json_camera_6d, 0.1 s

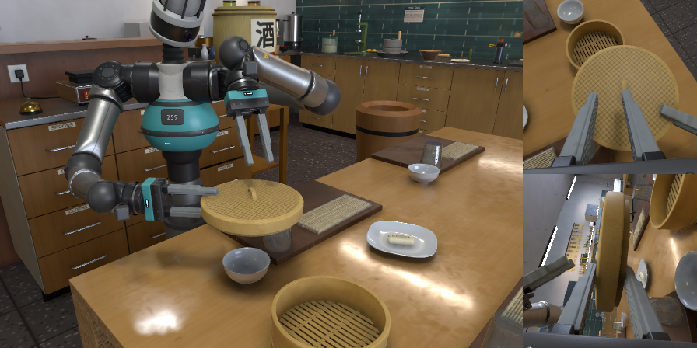R -97 56 804, 99 4 -13, 1 93 36, 35. L -5 -32 789, 21 96 -21, -93 13 -34, 31. Camera 538, -1 -93 -36
{"right": {"position": [-0.097, 0.056, 0.804], "rotation": [-0.135, 0.361, -0.923, 0.014, 0.932, 0.362], "gripper": 0.035}, "left": {"position": [-0.005, -0.032, 0.789], "rotation": [0.300, -0.264, -0.917, -0.930, 0.134, -0.343], "gripper": 0.031}}

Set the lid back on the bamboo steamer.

{"right": {"position": [-0.097, 0.055, 0.804], "rotation": [-0.136, 0.359, -0.923, 0.020, 0.933, 0.360], "gripper": 0.000}, "left": {"position": [-0.021, -0.022, 0.779], "rotation": [0.221, -0.264, -0.939, -0.961, 0.107, -0.256], "gripper": 0.028}}
